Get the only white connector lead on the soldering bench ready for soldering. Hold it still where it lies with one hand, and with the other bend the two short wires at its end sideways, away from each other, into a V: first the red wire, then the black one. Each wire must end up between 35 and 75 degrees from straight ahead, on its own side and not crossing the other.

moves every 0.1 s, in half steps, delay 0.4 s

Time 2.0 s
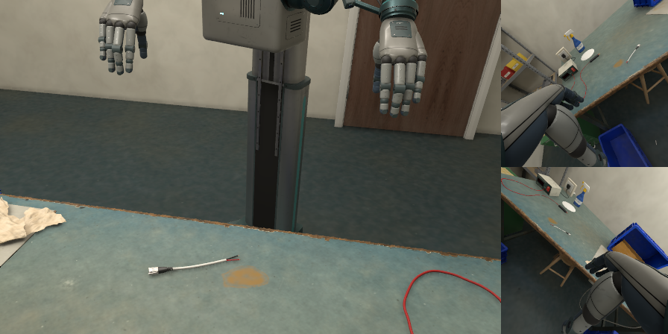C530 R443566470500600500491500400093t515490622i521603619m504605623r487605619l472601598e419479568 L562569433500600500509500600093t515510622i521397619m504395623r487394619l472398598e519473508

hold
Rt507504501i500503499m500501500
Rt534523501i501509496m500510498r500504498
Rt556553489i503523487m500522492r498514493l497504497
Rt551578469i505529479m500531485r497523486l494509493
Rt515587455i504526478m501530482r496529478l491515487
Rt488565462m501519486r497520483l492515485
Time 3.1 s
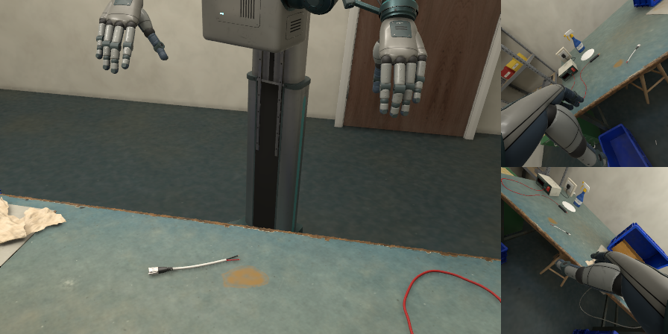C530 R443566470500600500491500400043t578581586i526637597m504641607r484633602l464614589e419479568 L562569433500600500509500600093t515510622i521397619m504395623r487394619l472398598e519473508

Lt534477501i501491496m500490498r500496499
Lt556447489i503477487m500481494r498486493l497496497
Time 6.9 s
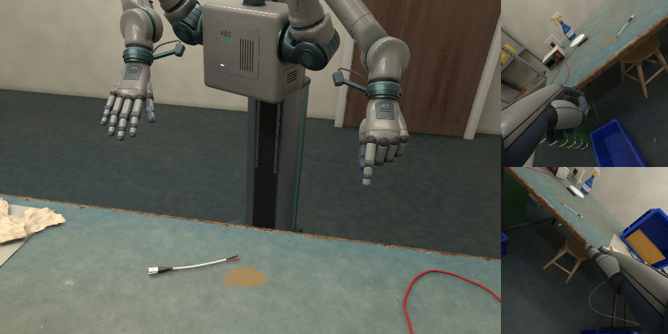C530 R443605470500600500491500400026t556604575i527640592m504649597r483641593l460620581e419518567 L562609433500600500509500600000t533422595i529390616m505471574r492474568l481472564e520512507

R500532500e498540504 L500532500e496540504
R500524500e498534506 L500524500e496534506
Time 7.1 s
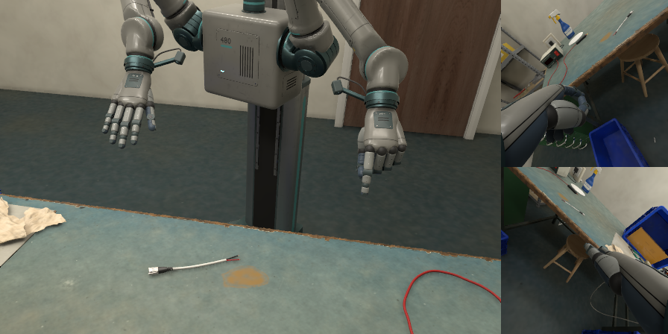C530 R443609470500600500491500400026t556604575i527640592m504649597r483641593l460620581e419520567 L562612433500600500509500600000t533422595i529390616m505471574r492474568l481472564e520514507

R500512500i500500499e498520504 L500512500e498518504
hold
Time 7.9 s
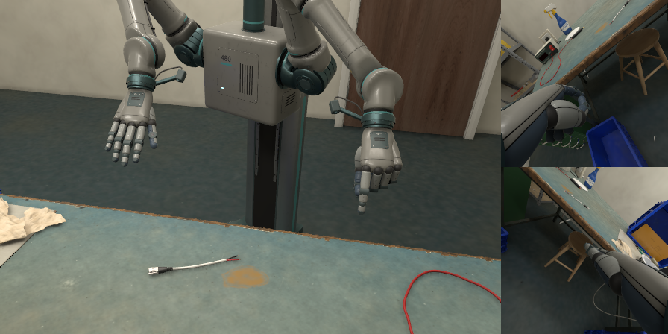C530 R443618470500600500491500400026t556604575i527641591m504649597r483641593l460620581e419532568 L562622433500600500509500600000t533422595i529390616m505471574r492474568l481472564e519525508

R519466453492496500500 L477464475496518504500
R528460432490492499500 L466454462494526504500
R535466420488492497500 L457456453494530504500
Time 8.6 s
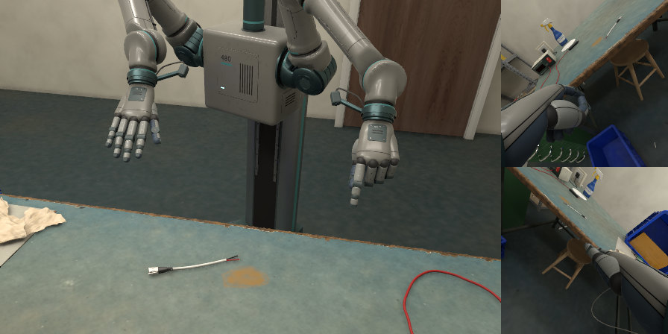C530 R447612460500600495495495400026t556604575i527641591m504649597r483641593l460620581e420533563 L557615428498600497521503598000t533422595i529390616m505471574r492474568l481472564e521524509

R535512410486492499500e528540432 L447492443492530506500e502516458
R535518410486492497500e530548432 L445496443492530506500e513516457
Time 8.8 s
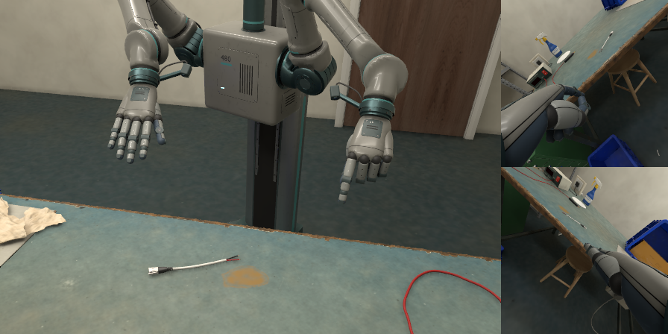C530 R451609451502600491498491400026t556604575i527641591m504649597r483641593l460620581e422535557 L552610422497600495533505594000t533422595i529390616m505471574r492474568l481472564e522524509

R537522410486492497500e532554434 L447502443494530506500e523516455
R537528412486494499500e534564436 L449508443494528504500e525520451
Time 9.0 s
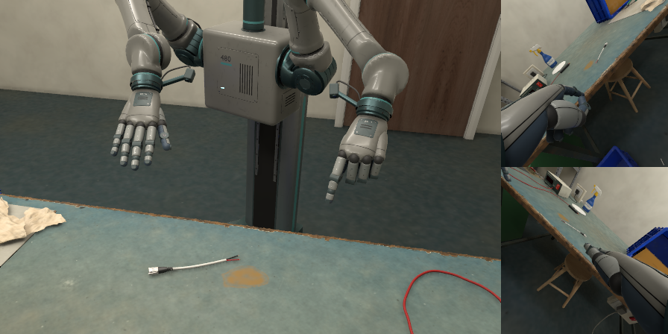C530 R456608438503599485501485401026t556604575i527641591m504649597r483641593l460620581e425540546 L545607414494600493546509589000t533422595i529390616m505471574r492474568l481472564e525525504

R535532412484494499500 L447514443492528504500
R533536412484492499500 L447518443492530506500
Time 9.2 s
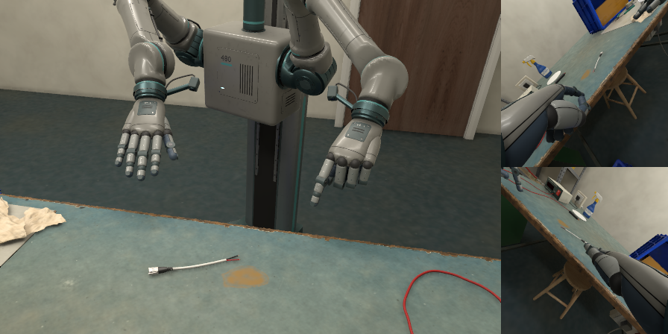C530 R459609431504598482504482402026t556604575i527641591m504649597r483641593l460620581e427543542 L540606410492599492553511584000t533422595i529390616m505471574r492474568l481472564e525526501

R535538416486492499500 L449522445494530506500
R528536430488494499500 L461524456494524506500
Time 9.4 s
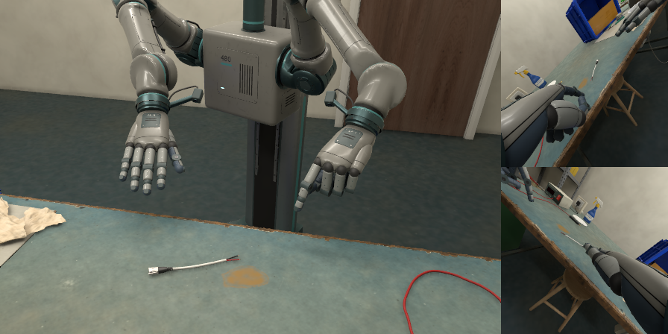C530 R463612421505597478506477403026t556604575i527641591m504649597r483641593l460620581e430549535 L534606403489599491562514577000t533422595i529390616m505471574r492474568l481472564e527528496

R521530445490494499500 L470522466494518504500
R512520463492496500500 L479516479496514502500
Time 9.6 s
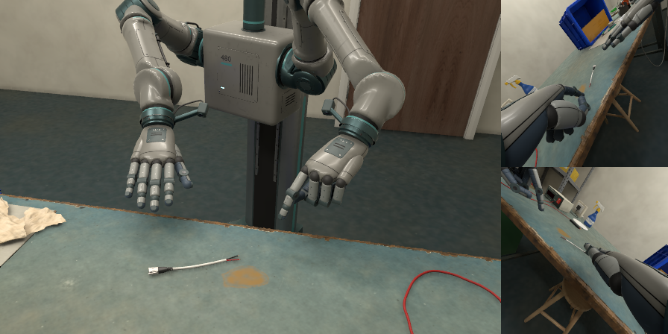C530 R468616409507596472509471405026t556604575i527641591m504649597r483641593l460620581e436562525 L527608396486598489572517567000t533422595i529390616m505471574r492474568l481472564e531533487

R507514478 L489512489498508502500
R503508490496500500500 L494506496
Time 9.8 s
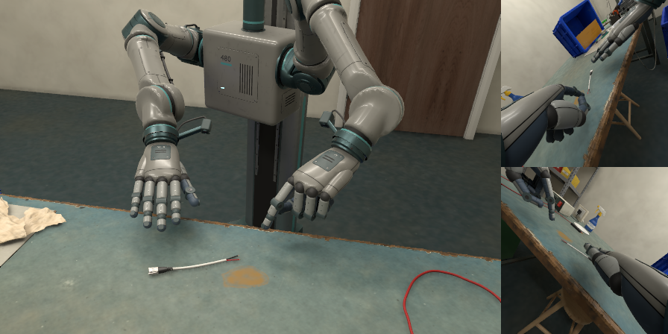C530 R471619402508595469511468406026t556604575i527641591m504649597r483641593l460620581e438567522 L523610391484598489577519561000t533422595i529390616m505471574r492474568l481472564e532535484

hold
hold
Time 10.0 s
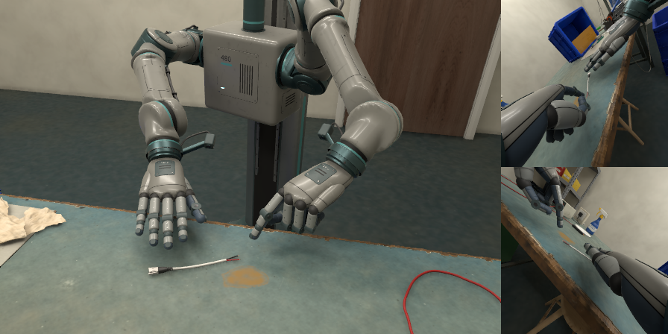C530 R474622395509593466514465407026t556604575i527641591m504649597r483641593l460620581e446579517 L518613386482598488582522553000t533422595i529390616m505471574r492474568l481472564e533540478

hold
R502508496500500502500 L500506498
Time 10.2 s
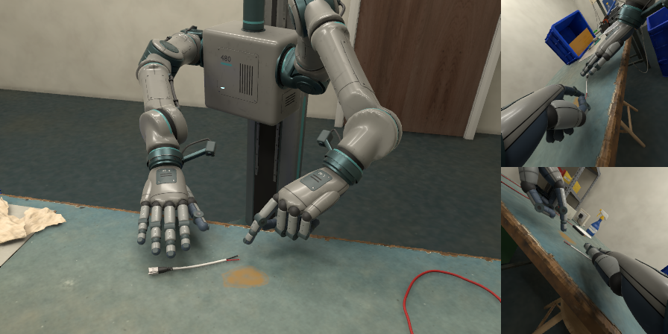C530 R475624393509593465514464408026t556604575i527641591m504649597r483641593l460620581e448582517 L517614386481597489583522551000t533422595i529390616m505471574r492474568l481472564e534541478

R502516492500500504500 L500512496
R504520492498500504500 L500516496
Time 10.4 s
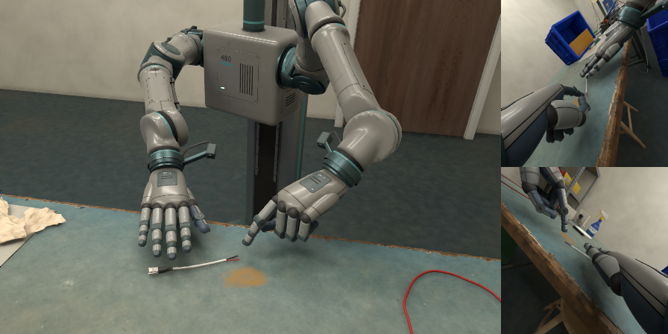C530 R474624393510593464514463408026t556604575i527641591m504649597r483641593l460620581e447582517 L517614385481597488583523551000t533422595i529390616m505471574r492474568l481472564e534541478

R502518494 L500516496
R500516498500500502500 L500512498
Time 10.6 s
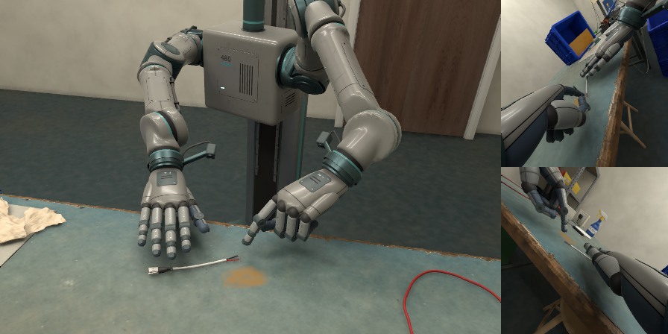C530 R474624393509593463514462408026t556604575i527641591m504649597r483641593l460620581e448582517 L517614385481597488583523551000t533422595i529390616m505471574r492474568l481472564e534541477

R500514500 L500510500
R500512500 L500508500
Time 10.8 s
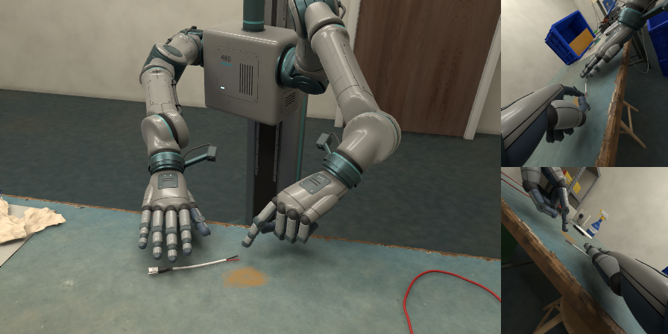C530 R475625392508593464514463408026t556604575i527641591m504649597r483641593l460620581e450584516 L517615385481597488583523551000t533422595i529390616m505471574r492474568l481472564e534542477

R500510500 L500506500
hold
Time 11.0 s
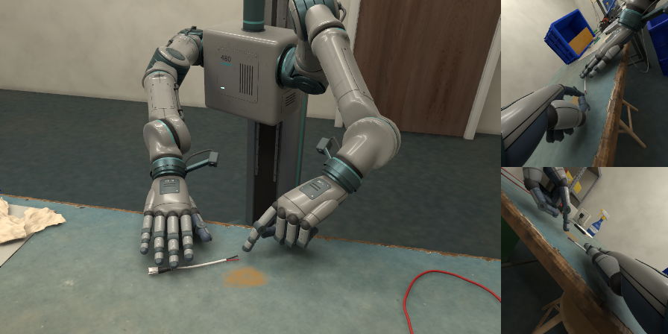C530 R475627391507592463515462409026t556604575i527641591m504649597r483641593l460620581e451585516 L517617385481597488583522551000t533422595i529390616m505471574r492474568l481472564e534542476

Rr500499502
hold
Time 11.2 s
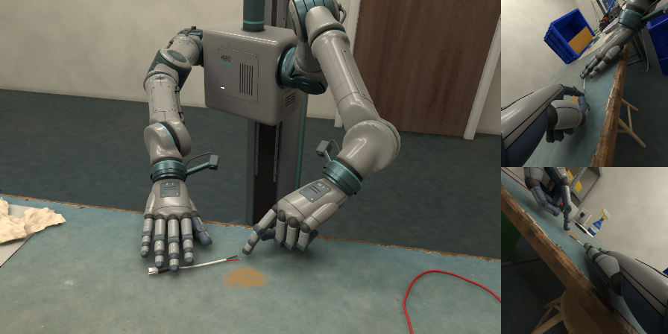C530 R475629391507593463515462409026t556604575i527641591m504649597r483642592l460620581e451586516 L517618385481597488583522551000t533422595i529390616m505471574r492474568l481472564e534543476

Rm500499501r500497504
L498502498
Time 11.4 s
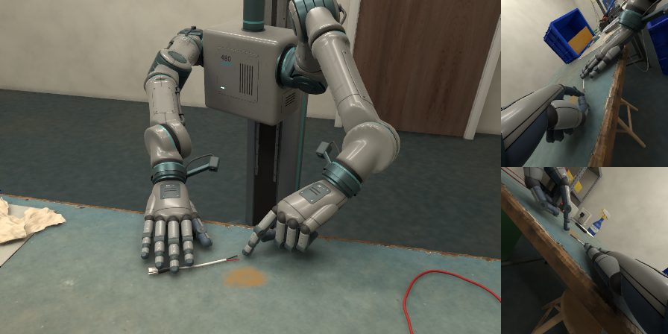C530 R475629391507592462515462409027t556604575i527641591m505650597r482643590l460620581e452587516 L517619385481597488583523551000t533422595i529390616m505471574r492474568l481472564e534543476

R500508500m500499502 L494502498
R500510500m499498502r500496504 L490502497
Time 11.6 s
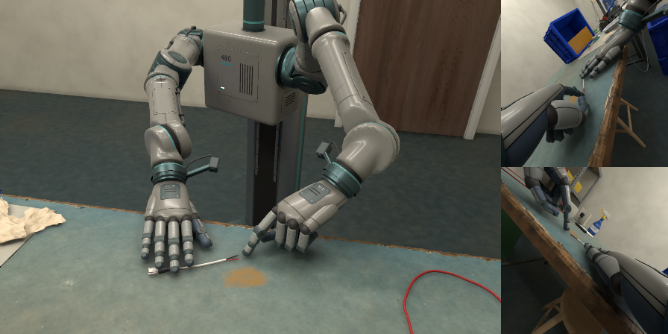C530 R475630391507592462515462409027t556604575i527641591m505650596r482644590l460620581e452587516 L517619385481597488583523551000t533422595i529390616m505471574r492474568l481472564e534543476

R500510502m499499502r500496505 L490502497
L492502496
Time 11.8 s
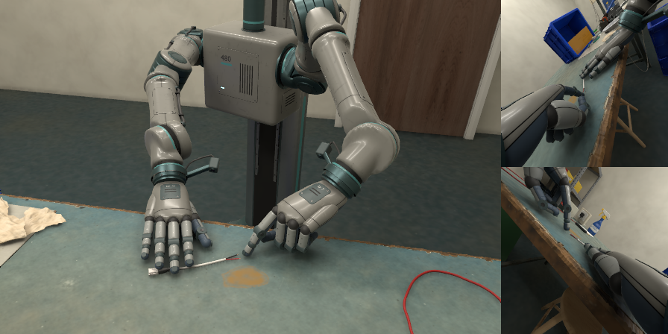C530 R475630391507592462515462409027t556604575i527641591m505650596r482644590l460620581e452587516 L517619385481597488583523551000t533422595i529390616m505471574r492474568l481472564e534543476

L494502494
Rm499499501r500494507 L496502492
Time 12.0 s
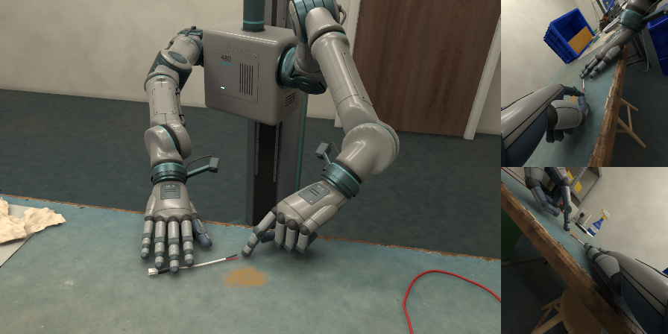C530 R475630391507592462515461409027t556604575i527641591m505650596r482644590l460620581e452587516 L517619384481597488583523551000t533422595i529390616m505471574r492474568l481472564e534543475

Rm499499502 L499502490
Rr500494507 L499502488
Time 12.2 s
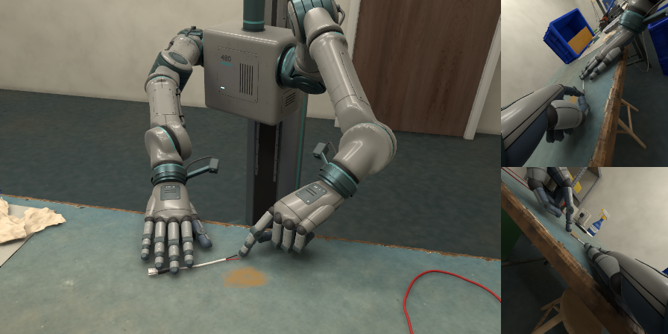C530 R475630391507592461515461409027t556604575i527641591m505650596r482644590l460620581e452587516 L516619384481597488583523551000t533422595i529390616m505471574r492474568l481472564e533544475

Rr500493508 L497502488
L497502488
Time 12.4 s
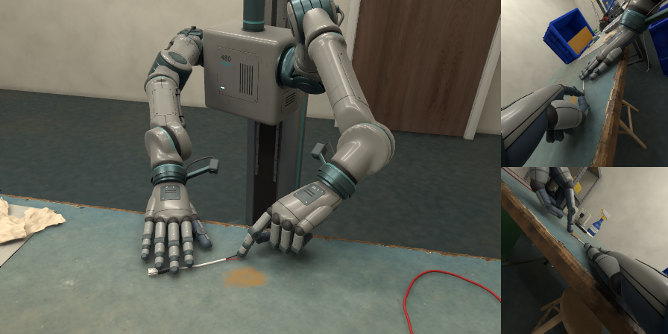C530 R475630391507592461515461409027t556604575i527642591m504651596r482644590l460620581e452587516 L515619384481597488583523551000t533422595i529390616m505471574r492474568l481472564e533544475

Ri500499501m500498502 L495502490
Rr500493508 L495502490
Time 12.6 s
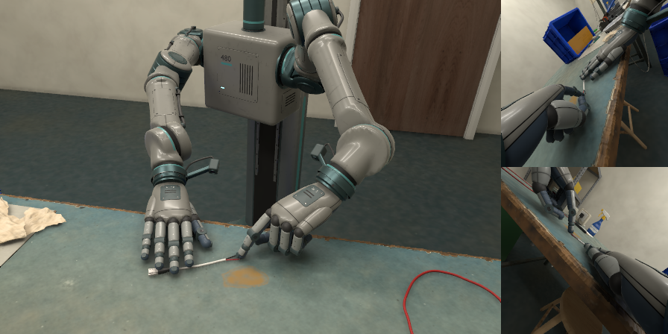C530 R475630391507592461515461409027t556604575i527641591m504651596r482643590l460620581e452587516 L515619383481597488583523551000t533422595i529390616m505471574r492474568l481472564e533545474

Ri500500499r500493509
Ri500499501m499497502r500492509
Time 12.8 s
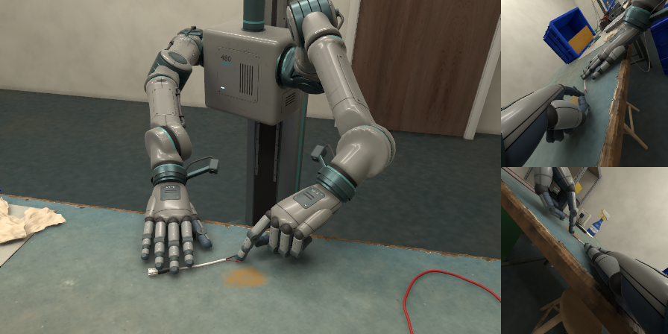C530 R475630391507592461515461409027t556604575i527641591m504651596r482643590l460620581e452587516 L515619382481597488583523551000t533422595i529390616m505471574r492474568l481472564e533546474

hold
Rm499497503r500491510
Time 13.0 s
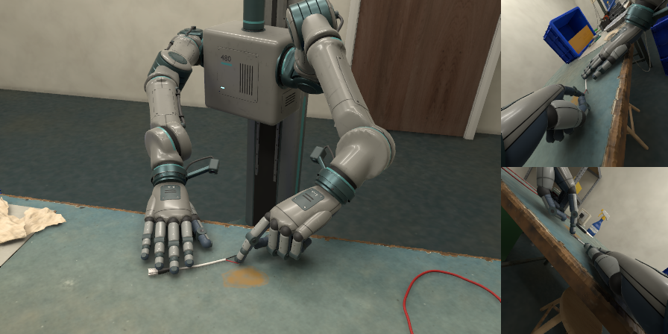C530 R475630391507592461515460409027t556604575i527641591m504651596r482643590l460620581e452587516 L514619381481597488583523551000t533422595i529390616m505471574r492474568l481472564e532547473

hold
hold
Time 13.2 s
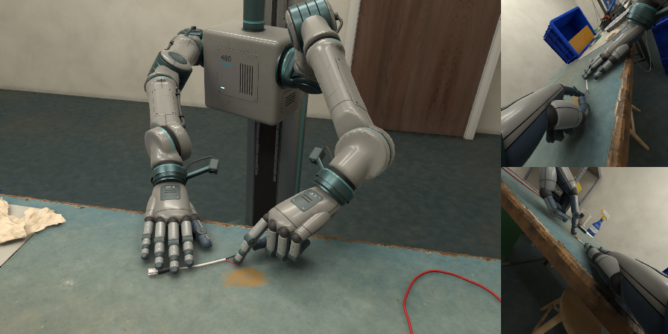C530 R475630391507592461515460409027t556604575i527641591m505650596r482643591l460620581e452587516 L514619380481597488583523551000t533422595i529390616m505471574r492474568l481472564e532547473

L498502498
Rm500498503 L498504496
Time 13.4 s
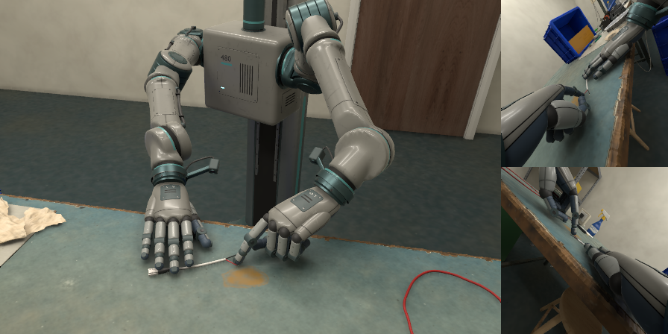C530 R475630391507592461515460409026t556604575i527640592m504649597r482642591l460620581e452587516 L514619380481597488583523551000t533422595i529390616m505471574r492474568l481472564e532547473

Rr500491510
Rm500497504
Rm499498502
Rm499499501r500492509
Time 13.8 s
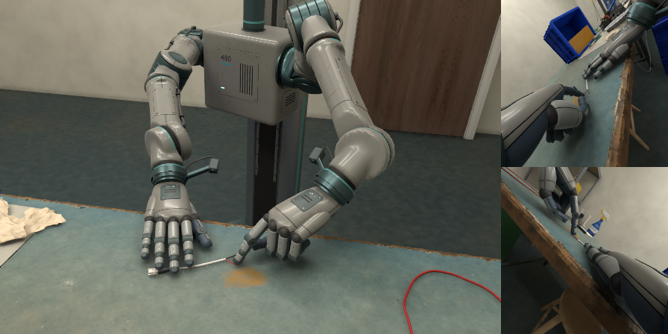C530 R475630391507592461515460409026t556604575i527640592m504649597r482642592l460620581e452587516 L514619380481597488583523551000t533422595i529390616m505471574r492474568l481472564e532547473

L500502502
Rm500499502 L501502510
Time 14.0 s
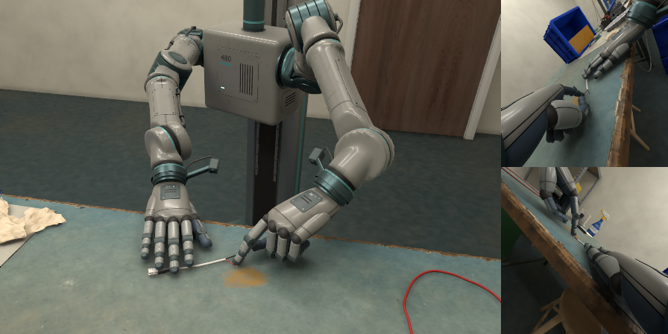C530 R475630391507592461515460410026t556604575i527640592m504649598r482642592l460620581e452587516 L514619380481597488583523551000t533422595i529390616m505471574r492474568l481472564e532547473

Rr501492508 L499502516
Rm500499502 L497502516e505484510
Rm499499501r501491509 L497502514
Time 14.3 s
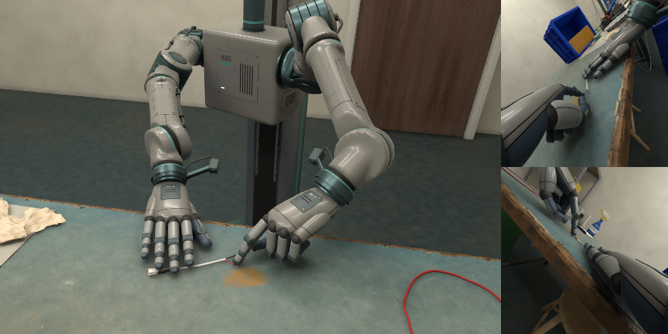C530 R475630391506592461515460410026t556604575i527640592m504649598r482642592l460620581e452587516 L514619380481597488583523551000t533422595i529390616m505471574r492474568l481472564e532547473

Rm499500500r500490510 L497502512
L493502510
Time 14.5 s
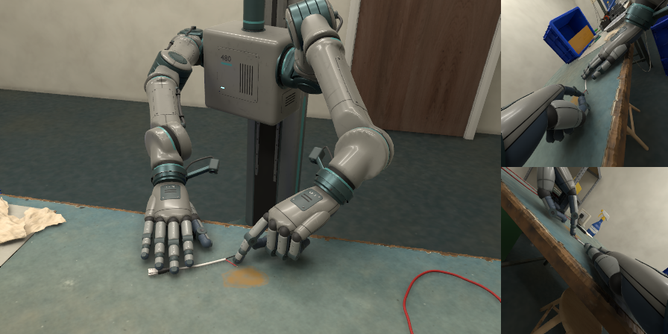C530 R475630391507592461515460410026t556604575i527640592m504650597r482642592l460620581e452587516 L514619381481597488583523551000t533422595i529389616m505471574r492474568l481472564e532547473

L491502510
Rr501489511 L492502508
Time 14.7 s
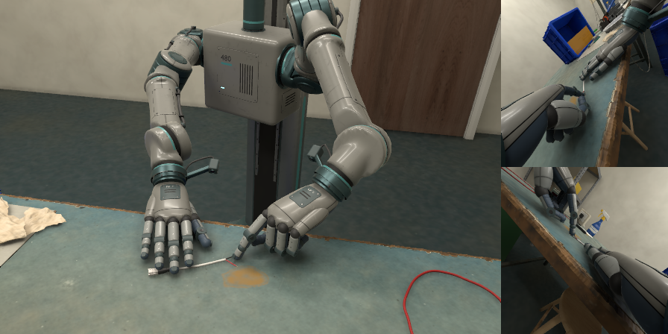C530 R475630391507592461515460410026t556604575i527640592m505650597r483642592l460620581e452587516 L514619384481597488583523551000t533422595i529389616m505471574r492474568l481472564e533544475

L492502506
Rr501490510 L492502504
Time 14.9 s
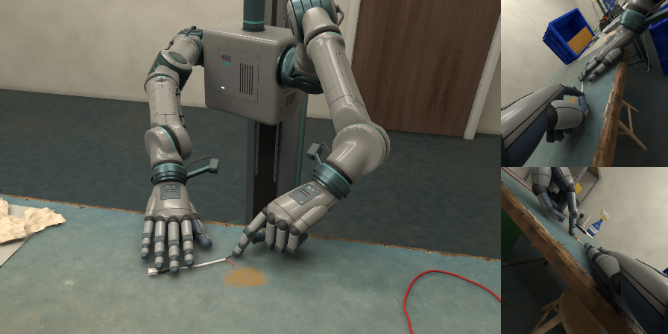C530 R475630391507592461515460410026t556604575i527640592m504650597r482642592l460620581e452587516 L513619385481597488583523551000t533422595i529389616m505471574r492474568l481472564e533543476

Rm500500499 L494502502
L500500498
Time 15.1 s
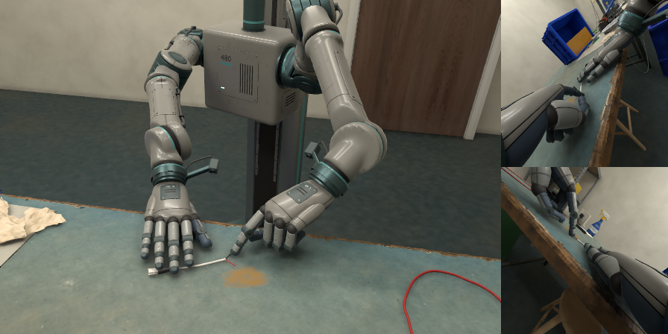C530 R475630391507592461515460410026t556604575i527640592m504650597r482642592l460620581e452587516 L512619386481597488583523551000t533422595i529389616m505471574r492474568l481472564e532543476

L506496496
Rm500500499 L514490493
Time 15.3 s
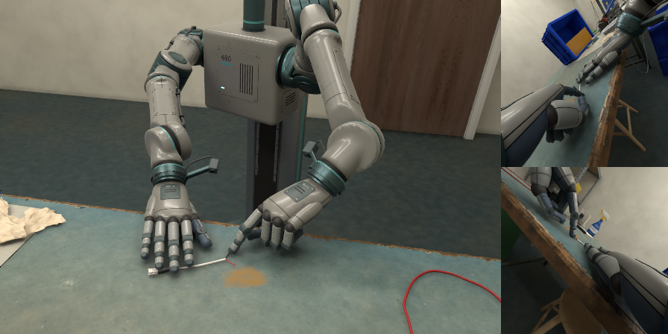C530 R475630391506592461515460410026t556604575i527640592m504650597r482642592l460620581e452587516 L512619386481597488583523551000t533422595i529389616m505471574r492474568l481472564e532542477

Rr500490511 L521482491
Rm500499501 L518484493
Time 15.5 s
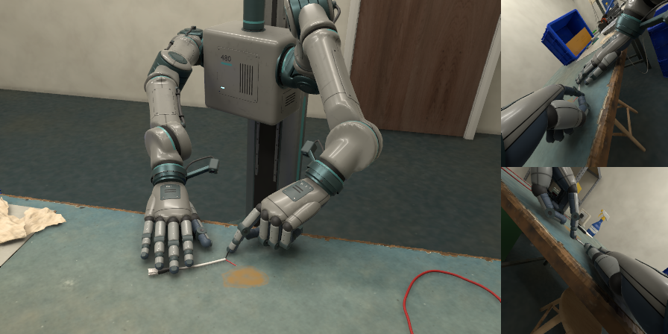C530 R475630391506592461515460410026t556604575i527640592m504650597r483642592l460620581e452587516 L511619387481597488583523551000t533422595i529390616m505471574r492474568l481472564e531542477

hold
Rr500489512 L502500496
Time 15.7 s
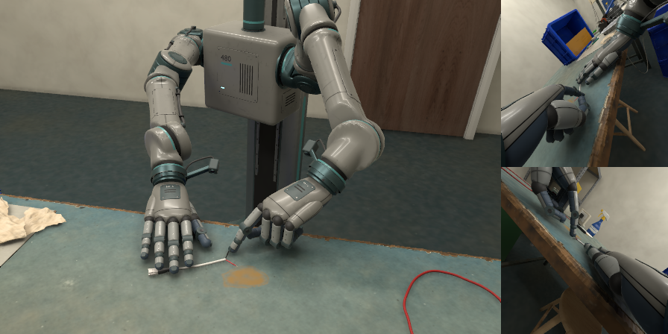C530 R475630391506592461515460410027t556604575i527640592m504650596r483642592l460620581e452587516 L513618386481597488583523551000t533422595i529390616m505471574r492474568l481472564e532542477

hold
hold
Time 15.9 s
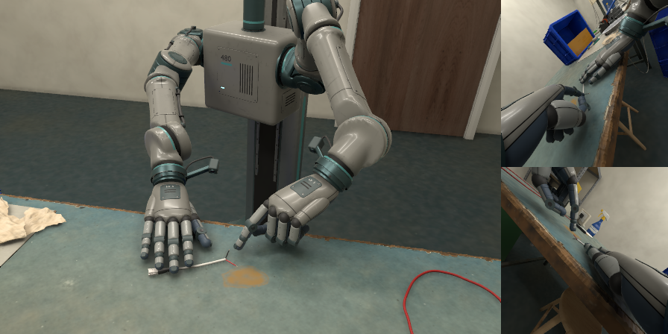C530 R475630391506592461515460409026t556604575i527640592m504650596r483642592l460620581e452587516 L514616386481597488583523551000t533422595i529390616m505471574r492474568l481472564e532542477

R500504504r500490511 L498494498
R500494504r500490510 L498484498
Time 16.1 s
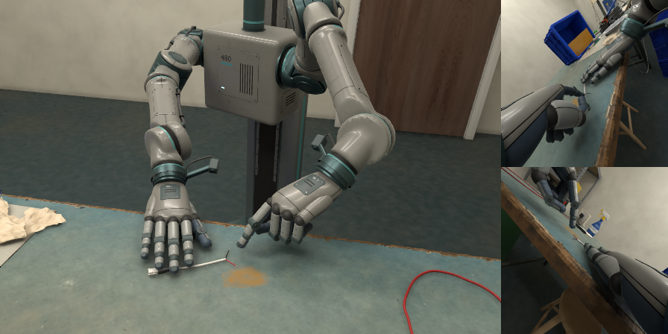C530 R475630391506592461515460410026t556604575i527640592m504650597r483642592l460620581e452587516 L515616385481597488583523551000t533422595i529390616m505471574r492474568l481472564e533541477

R500482504r500490510 L500472500
R500468506r500492508 L504462502
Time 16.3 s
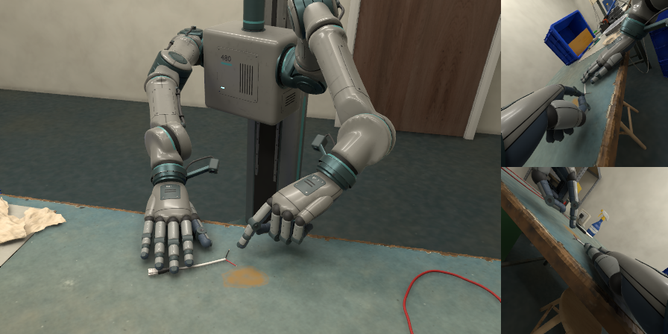C530 R475630391506592461515460410026t556604575i527640592m504650597r482642592l460620581e452587516 L515616385481597488583523551000t533422595i529390616m505471574r492474568l481472564e533542477

R499452514 L512450507
R497438524r500502498 L517440511
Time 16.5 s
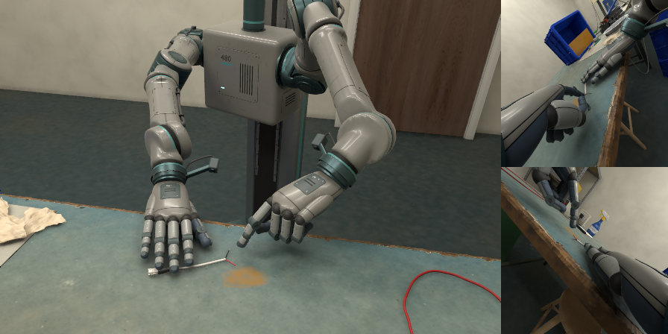C530 R475628391506592461515461409026t556604575i527640592m504650597r482640595l460620581e451586516 L515614385481597488583523551000t533422595i529390616m505471574r492474568l481472564e533541478

R494430540r500508492e444416527 L529436520
R491432554r500509491e442408539 L539438526
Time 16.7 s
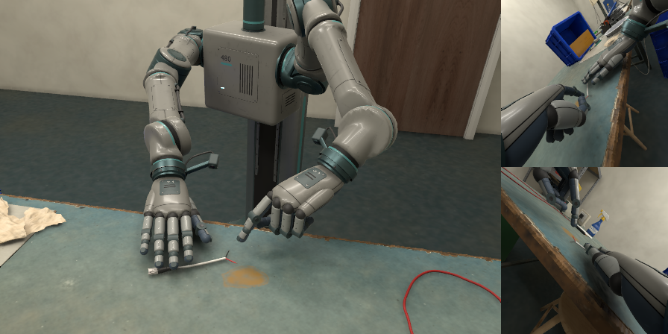C530 R475626391507592462515461409026t556604575i527640592m504649597r482635600l460620581e451585516 L515611385481597488583523551000t533422595i529390616m505471574r492474568l481472564e533541478

R490436564 L546444529
R492448566 L546454529
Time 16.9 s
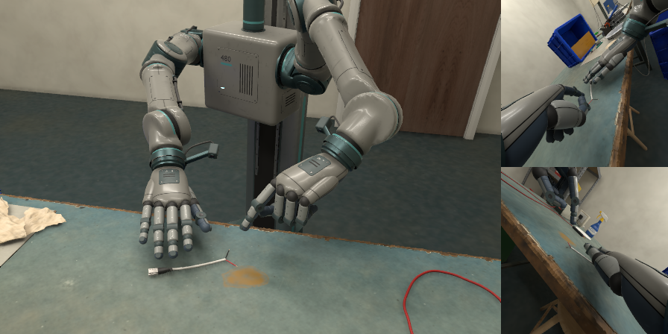C530 R474619394507593463515462409026t556604575i527640592m504649597r482633602l460620581e446576518 L517603386481597488583523551000t533422595i529390616m505471574r492474568l481472564e533537481

R491462558r500502498 L543466525
R493476544 L533478520
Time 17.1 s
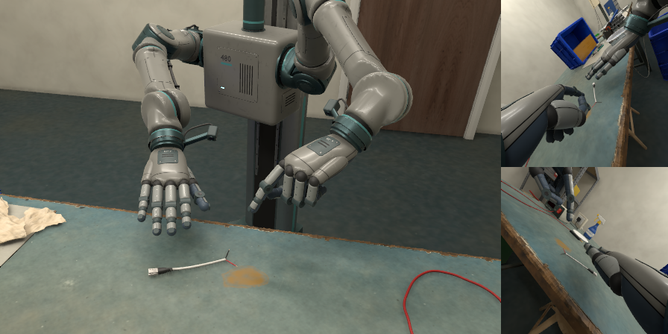C530 R474613398507593463515462409026t556604575i527640592m504649597r482638598l460620581e443572519 L520598388481597488583523551000t533422595i529390616m505471574r492474568l481472564e534536483

R495490524 L517492511
hold
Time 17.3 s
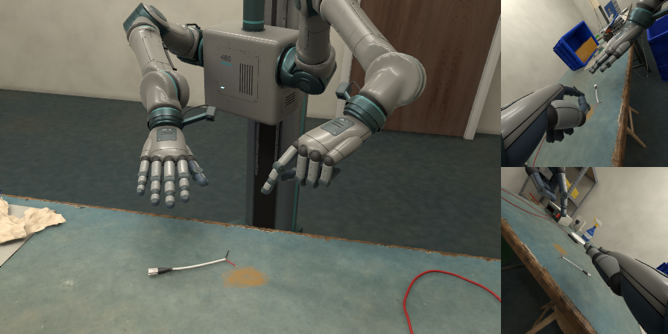C530 R473607405507592462515462409026t556604575i527640592m504649597r482641594l460620581e438561524 L525592392481597488583523551000t533422595i529390616m505471574r492474568l481472564e536533486

R500502500 L500502498
hold
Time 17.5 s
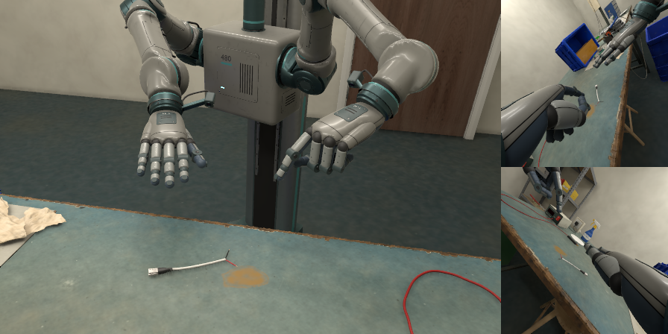C530 R471602412507592463515462409026t556604575i527640592m504649597r482642592l460620581e435550532 L530588395481597488583523551000t533422595i529390616m505471574r492474568l481472564e538530489

hold
hold
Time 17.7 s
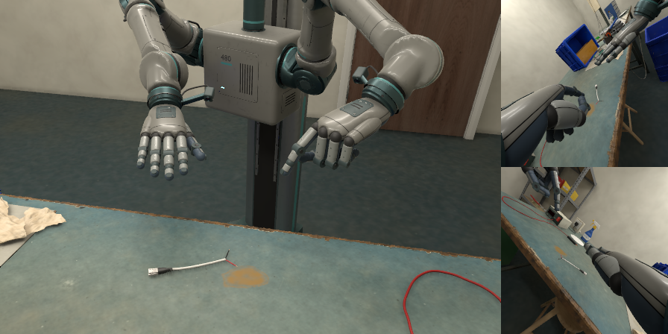C530 R471602413507593463515462409026t556604575i527640592m504649597r482642592l460620581e434549532 L531588395481597488583523551000t533422595i529390616m505471574r492474568l481472564e539529490

hold
hold
